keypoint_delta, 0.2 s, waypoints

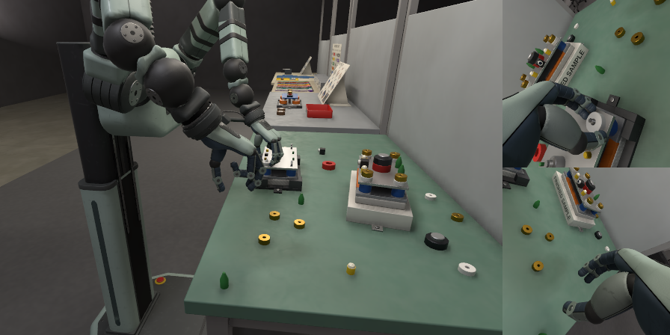R -26 231 502, 0 100 0, 97 0 23, 38, tips 12 14 104, 20 64 105, 5 65 105, -8 34 55. L 47 318 856, 0 100 -1, -84 1 54, 27, tips 12 -18 104, 20 -58 105, 5 -58 105, -8 -36 47. Base. Camera 1248, 0 37 93, 100 -1 0

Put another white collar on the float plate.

R500500500t500500500i500500500m500500500r500500500 L500500500491500506509500494t500505500i500494500m500493500r500502505 B500500500
